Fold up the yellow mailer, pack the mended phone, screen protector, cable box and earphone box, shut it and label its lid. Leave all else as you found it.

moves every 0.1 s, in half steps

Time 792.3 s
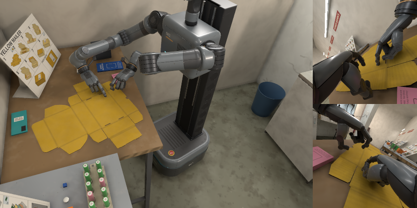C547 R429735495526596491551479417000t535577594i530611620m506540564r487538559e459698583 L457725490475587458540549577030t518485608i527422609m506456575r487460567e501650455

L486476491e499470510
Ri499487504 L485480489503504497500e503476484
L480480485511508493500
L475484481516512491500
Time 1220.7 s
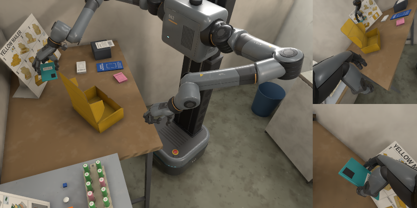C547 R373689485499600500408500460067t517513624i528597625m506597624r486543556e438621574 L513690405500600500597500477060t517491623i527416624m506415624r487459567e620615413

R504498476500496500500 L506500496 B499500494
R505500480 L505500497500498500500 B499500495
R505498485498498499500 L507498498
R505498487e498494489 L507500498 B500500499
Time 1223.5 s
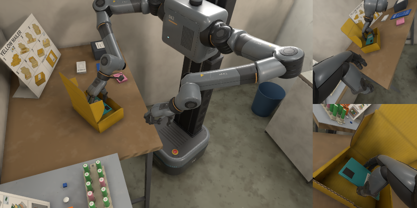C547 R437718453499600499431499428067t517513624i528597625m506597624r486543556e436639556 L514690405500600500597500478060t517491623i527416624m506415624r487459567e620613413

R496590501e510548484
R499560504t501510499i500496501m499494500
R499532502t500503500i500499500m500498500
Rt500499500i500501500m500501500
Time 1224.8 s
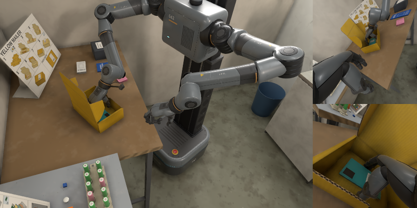C547 R437729452499600498431498428095t517490622i529600624m506603624r487540564e438647554 L514690405500600500597500478060t517491623i527416624m506415624r487459567e620613413

Rt499509502i500498501m500497501
Rt499516502i500496501m500495501r500501499
Rt500517502i500494501m500494501r500500497
R499496502
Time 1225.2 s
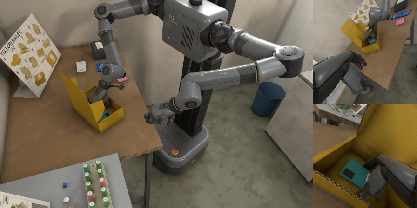C547 R437729453499600498431498428081t516500624i528596625m506598625r487540564e438646554 L514690405500600500597500478060t517491623i527416624m506415624r487459567e620613413

R497452501m500495500r500500497
R499402502500498500500t500504500i500498500e488440517
R514380515500492500500t500496500i500502500m500502500r500500499e488424534
R523388537500486500500t500485499i501508499m500508500r500500503e495430551
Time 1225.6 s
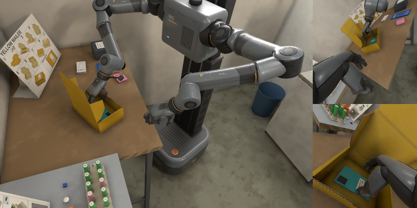C547 R438712454499600498432498426069t517508625i528593626m506594625r487540562e436636558 L514690405500600500597500477060t517491623i527416624m506415624r487459567e620613413

R502418568502480501500t500480498i501511499m500512500r500500505e505434584
R470452593500474500500t500484497i501507499e519434612
R443480605500470500500i501505499
R430494607501470498500 L497500501
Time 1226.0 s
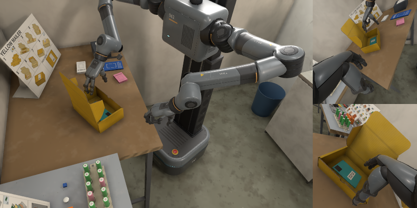C547 R435700469498600498444497417096t517489623i529604624m506605625r487540566e440623580 L514690405500600500597500477060t517491623i527416624m506415624r487459567e620613413

R429500605501470498500
R432498601500472500500 L503500499
R446498602500474500500
R463498604500474500500
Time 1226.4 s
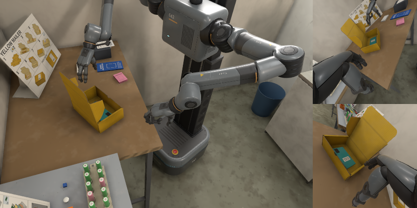C547 R421700492499600498464498407096t517488622i529606624m506606625r487540566e450612596 L514690405500600500597500477060t517491623i527416624m506415624r487459567e620613413

R491496609502474501500
R520496615502472501500e570472560
R543496616503470499500e579478561
R556496614503470499500e583480556
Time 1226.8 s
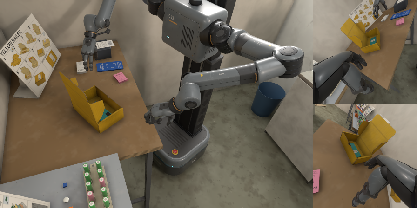C547 R422699520499600498486497401096t517488622i529606624m506606625r487540566e465606609 L514690405501600500597499477060t517491623i527416624m506415624r487459567e620613413

R557494612501468498500e586488552
R556498614503468497500e586496546
R552516602501468496500e567504533
R547546592501470496500e536510519
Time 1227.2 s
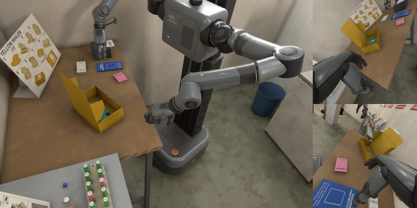C547 R432699541499600497505497400096t517488622i529606624m506606625r487540566e483604619 L514690405500600500597500477060t517491623i527416624m506415624r487459567e620613413

R531582563503472497500
R514608528503476497500
R502586507503484499500
R497536501
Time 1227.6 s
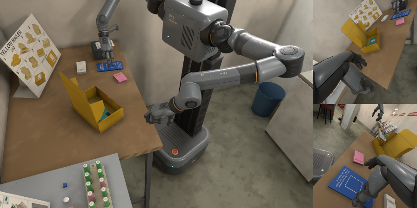C547 R438717551501600497524497403096t517488622i529606624m506606625r487540567e474607615 L514690405500600500597500478060t517491623i527416624m506415624r487459567e620613413

hold
R505496504 L504498501
hold
hold
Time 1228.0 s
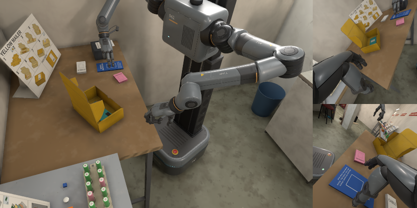C547 R438719552500600498525498403096t517488622i529606624m506606625r487540566e473607615 L514690405500600500597500478060t517491623i527416624m506415624r487459567e620613413

hold
hold
R503500499
hold
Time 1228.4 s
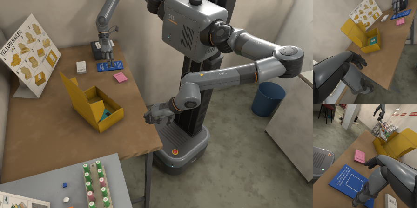C547 R438719552500600498525498403096t517488622i529606624m506606625r487540566e473607615 L514690405500600500597500477060t517491623i527416624m506415624r487459567e620613413

R500500500
L500500500
hold
hold
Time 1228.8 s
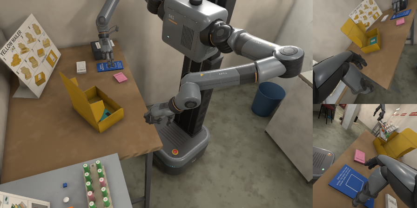C547 R438719552500600498525498403096t517488622i529606624m506606625r487540566e473607615 L514690405500600500597500477060t517491623i527416624m506415624r487459567e620613413

hold
hold
hold
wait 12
R497530501500498500500
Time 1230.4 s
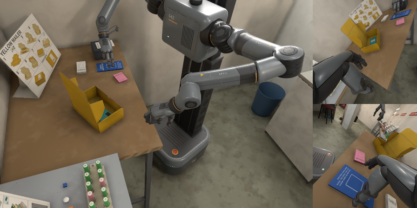C547 R438720552500600498525498403096t517488622i529606624m506606625r487540566e473607615 L514690405500600500597500477060t517491623i527416624m506415624r487459567e620613413

R497556503500496500500
R495554503
R497538501
R502520501
